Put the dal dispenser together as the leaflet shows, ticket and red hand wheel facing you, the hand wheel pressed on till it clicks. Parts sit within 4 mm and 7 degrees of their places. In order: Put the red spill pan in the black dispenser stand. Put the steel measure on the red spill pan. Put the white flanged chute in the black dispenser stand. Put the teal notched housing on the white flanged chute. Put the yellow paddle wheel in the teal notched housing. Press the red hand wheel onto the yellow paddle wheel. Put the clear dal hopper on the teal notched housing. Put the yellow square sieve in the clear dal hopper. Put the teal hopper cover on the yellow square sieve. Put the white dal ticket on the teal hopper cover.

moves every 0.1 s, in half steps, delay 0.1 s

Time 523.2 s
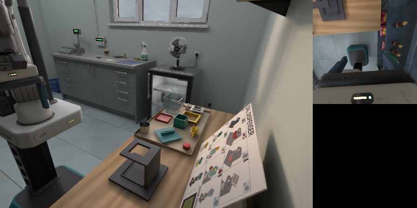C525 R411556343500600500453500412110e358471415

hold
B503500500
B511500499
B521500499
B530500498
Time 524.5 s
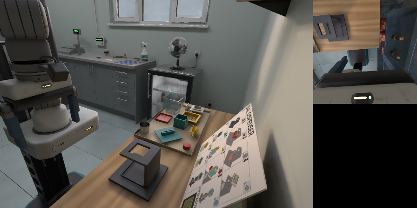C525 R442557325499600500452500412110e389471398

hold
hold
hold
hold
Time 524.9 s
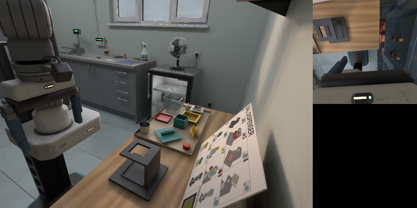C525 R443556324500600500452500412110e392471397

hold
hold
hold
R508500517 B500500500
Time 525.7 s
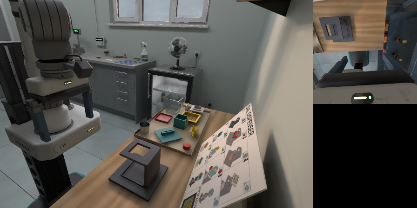C525 R449557334501600499457500410104e391470400

R573512605490444485492
R572514609486434484500
R570514609482428484492
R565516606477426485500
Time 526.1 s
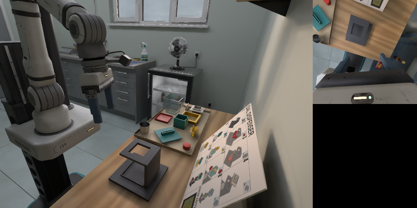C525 R465560357512599493499493400088e386469409

R559516605475426487491
R551518602473428489500
R547520602471428489492
R541520599469428490500
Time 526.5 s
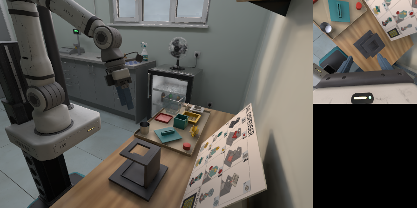C525 R477564379527595484549472417071e381469413

R537520597467430492492
R536522595464432494500
R534526594460432496492
R534528590458434497500
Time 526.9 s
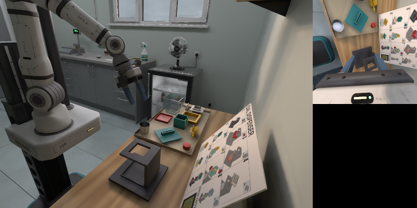C525 R485569400541588477580453462055e380469413

R536530589456436499491
R540532589454438499500
R541534587452440501492
R543538587447442502500
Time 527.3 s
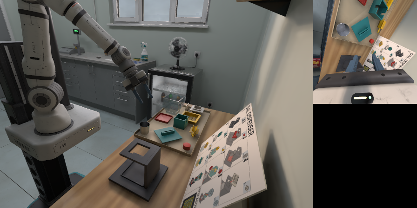C525 R493575420554579471584450519038e390469416

R545544586445444502492
R547552588445446504500
R545560588443450504493
R545574586445454504500
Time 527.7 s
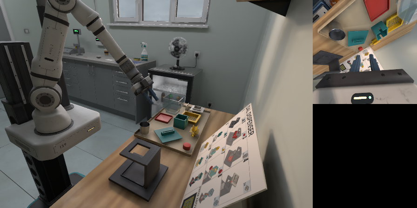C525 R503586438565567465567471569023e409474428

R541586581451462505500
R531594562465474504500
R519594542482486502500
R512576521492494501500
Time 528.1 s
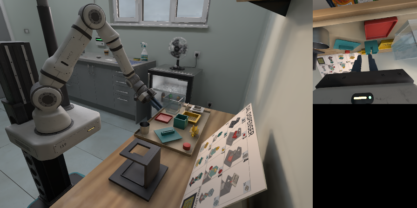C525 R511605454572558462548499588020e428488447

R505554509498498500500
R500526502
R498508500
hold
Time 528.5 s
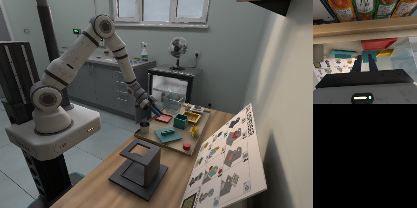C525 R512614456573557462546500589020e436497455

hold
R502516496
R503530492
R503536494
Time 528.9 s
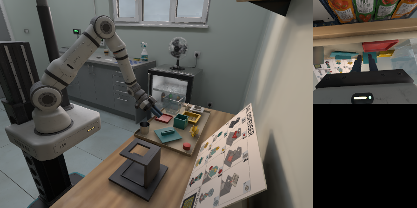C525 R512618455573557462547500589020e438499456

R500530498
R498518500
hold
hold
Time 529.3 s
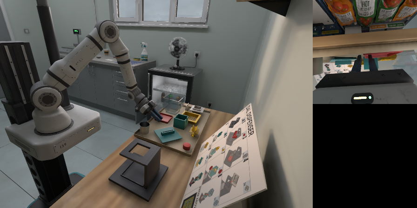C525 R512622455573557462547500588020e440502457

R500498500500500500480
hold
R500500500
hold
hold
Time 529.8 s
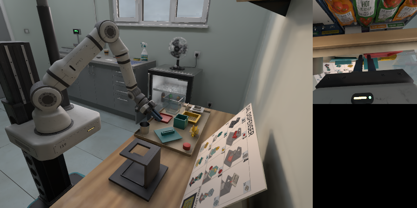C525 R512622455573557462547500588008e440502457

hold
hold
hold
R500482500
R496466496
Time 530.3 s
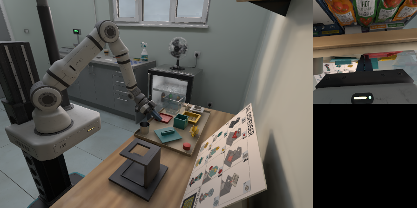C525 R512622455573557462547500589002e440502457

R487454474502504500500
R476448449504510502500
R463444421506522505500
R450446404509534507500
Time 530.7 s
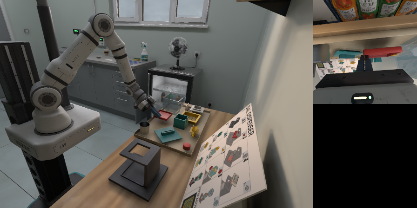C525 R509613450571558460549499587002e435494451

R445458397513550511500
R443470395513562511500
R446486403511568511500
R452498412507572511500
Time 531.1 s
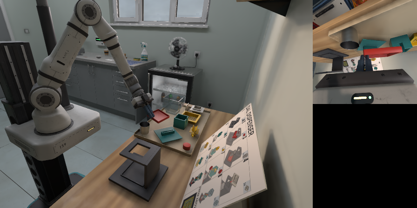C525 R498604428550567445576497565002e427484438

R461508421501572508500
R468516428497572506500
R471522432494574503500
R478526431489572505500
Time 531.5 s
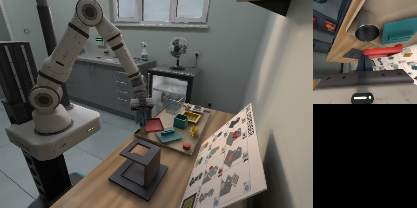C525 R488605410512570430598500517002e433486433

R482528424483570504500
R486526414482566502500
R486524410484548502500
R488522412488530501500
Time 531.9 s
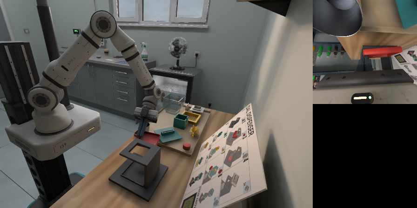C525 R484611394472562427594502465002e449497427

R489518432494514499500
R491512455498504500500
R494506479
R499502494
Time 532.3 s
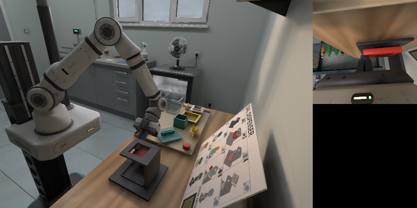C525 R482615379461558429587500452002e454502418

R500500500
hold
R498500498
R496502485
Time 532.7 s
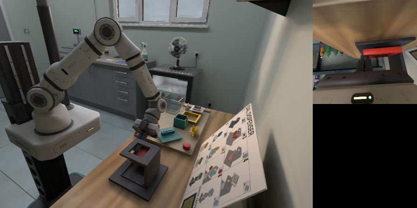C525 R481615378461558429588500452002e454502417

R493502471498500502500
R490504461
R489506458
R489504456498498502500
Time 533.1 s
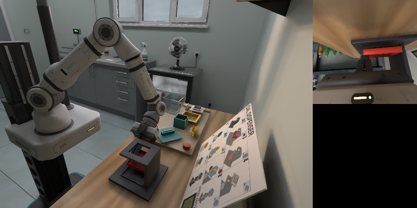C525 R480616371460557428588500452002e455502414

R490504461
R493508473
R496512485
R499512494
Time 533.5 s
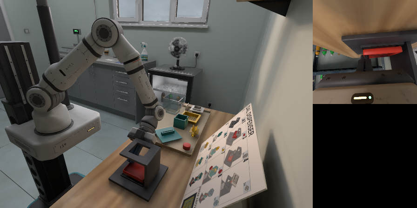C525 R478618364460556427588501453002e455503410

R500512500
R500508502
hold
R500500500
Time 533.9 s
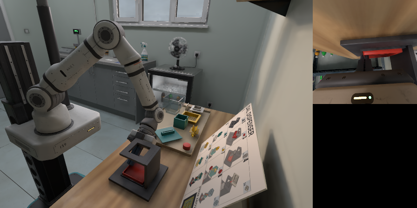C525 R478620364461556427588501453002e457505409

hold
R500500500500500500512
hold
hold
hold
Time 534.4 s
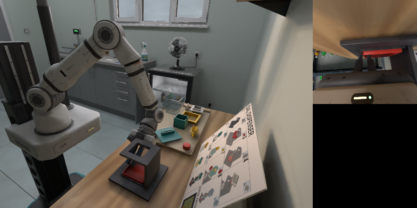C525 R478620364461556427588501453014e457505409

R500496500
R503484506
R508470515
R518468536
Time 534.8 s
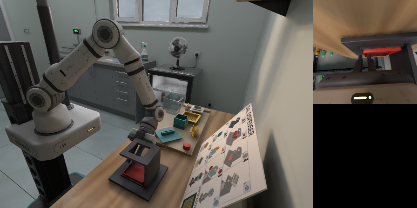C525 R478618365461556427588501453014e456504410

R528472555
R533470568
R532464576500494500512
R526456591496476498500
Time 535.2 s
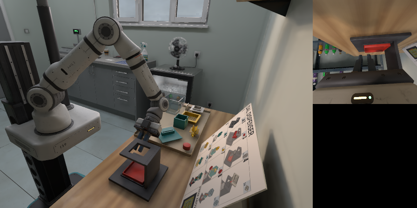C525 R484611377461556427588501453014e454502416

R520454607492458497526
R514460610488444499500
R508470604484438498525
R505480597482436498500
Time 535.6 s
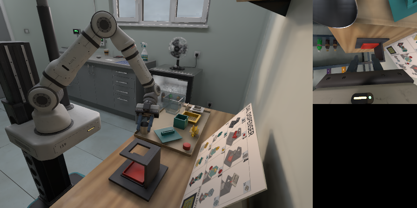C525 R489602400489551415599497486043e446496432

R502488593480438500520
R500498591476440499500
R499510584476446499506
R497522562484464498500
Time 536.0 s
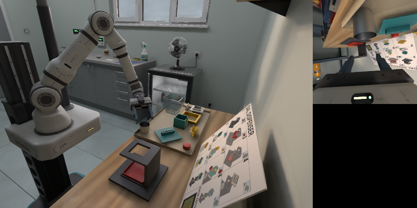C525 R489600420531536412595498532070e437494448

R496530534492482499500
R499522512
R500508504
R500500500500500500500
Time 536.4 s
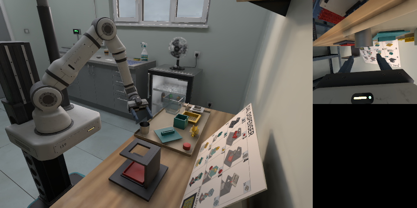C525 R489605427542531415590500544070e437499457

hold
R500502500
R500512500
R502524500498500500500
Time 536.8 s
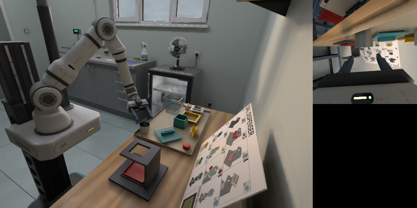C525 R489605427542531415590500544070e437500457

R502534500
R500538500
R500534500
R500526500
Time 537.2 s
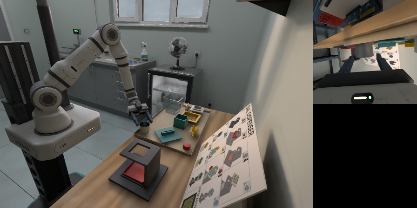C525 R489613427542530414590500544070e441505460

R500514500
hold
hold
R500500500500500500460
R498500498500500500460
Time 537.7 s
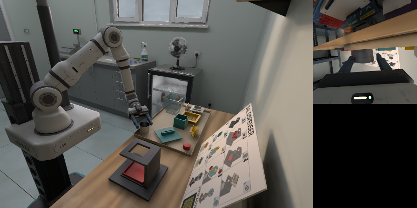C525 R489615427542530414590500544070e443508462

R498500500500500500460
R500498500500500500460
R500498500500500500460
R500500500500500500490
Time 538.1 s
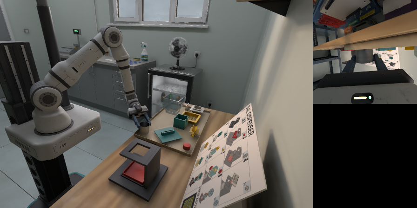C525 R489615427542530414590500544054e443508462

R500500500500500500490
R500500500500500500490
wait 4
R502482502
R506460503
R515438506
